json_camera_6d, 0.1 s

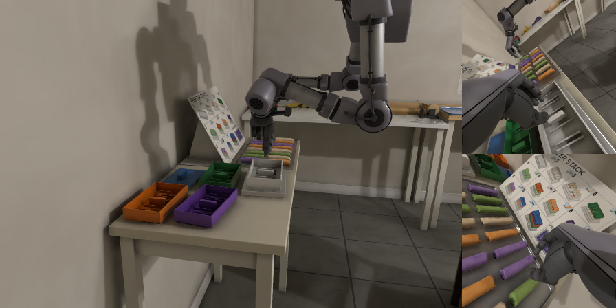R 144 -126 1732, -5 97 26, -93 5 -36, 16, tips 15 24 124, 22 68 126, 5 43 75, -11 40 66, -27 38 60. L 119 -17 1210, 1 95 33, -17 32 -93, 22, tips 15 -28 124, 22 -65 126, 5 -65 125, -11 -40 66, -27 -38 59. Base. Camera 455, 0 -96 -29
{"right": {"position": [0.144, -0.126, 1.732], "rotation": [0.361, 0.256, -0.897, -0.931, 0.052, -0.360], "gripper": 0.016, "thumb": [0.015, 0.024, 0.124], "index": [0.022, 0.068, 0.126], "middle": [0.005, 0.043, 0.075], "ring": [-0.011, 0.040, 0.066], "little": [-0.027, 0.038, 0.060]}, "left": {"position": [0.119, -0.017, 1.210], "rotation": [0.986, 0.048, -0.158, -0.165, 0.323, -0.932], "gripper": 0.022, "thumb": [0.015, -0.028, 0.124], "index": [0.022, -0.065, 0.126], "middle": [0.005, -0.065, 0.125], "ring": [-0.011, -0.040, 0.066], "little": [-0.027, -0.038, 0.059]}, "base": [0.000, 0.000, 0.000]}

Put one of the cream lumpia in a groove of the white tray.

{"right": {"position": [0.144, -0.126, 1.732], "rotation": [0.361, 0.256, -0.897, -0.932, 0.053, -0.360], "gripper": 0.017, "thumb": [0.015, 0.025, 0.124], "index": [0.022, 0.068, 0.126], "middle": [0.005, 0.043, 0.075], "ring": [-0.011, 0.040, 0.066], "little": [-0.027, 0.037, 0.060]}, "left": {"position": [0.118, -0.017, 1.210], "rotation": [0.986, 0.048, -0.158, -0.165, 0.323, -0.932], "gripper": 0.021, "thumb": [0.016, -0.028, 0.124], "index": [0.022, -0.065, 0.126], "middle": [0.005, -0.065, 0.125], "ring": [-0.012, -0.040, 0.066], "little": [-0.027, -0.038, 0.059]}, "base": [-0.009, 0.000, 0.021]}
